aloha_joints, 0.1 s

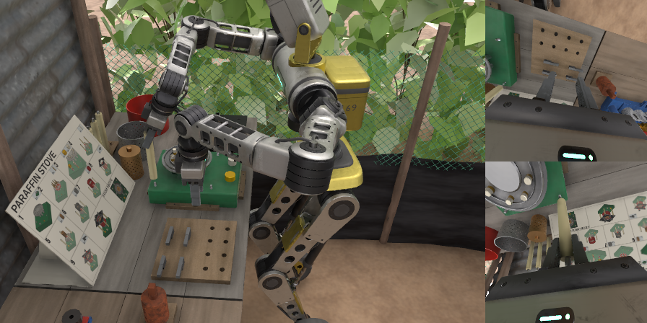R joints 102 6 -99 88 -103 84 -86, 499 28 215, 42 -8 -91, 19 98 0, 22. L joints 127 67 -121 119 -76 87 -142, 367 290 226, 0 0 -100, 17 99 -1, 40. Torso joints 396. Base. Camera 363 1114 947, -10 -79 -60, -99 13 0
[2.222, 1.178, -2.110, 2.082, -1.326, 1.518, -2.479, 0.36, 1.782, 0.109, -1.721, 1.530, -1.796, 1.468, -1.509, 0.20, 0.396, 0.000, 0.000, 0.000]

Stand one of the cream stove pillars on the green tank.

[2.222, 1.178, -2.110, 2.082, -1.326, 1.518, -2.479, 0.36, 1.765, 0.110, -1.733, 1.530, -1.805, 1.457, -1.507, 0.15, 0.396, 0.000, 0.000, 0.000]
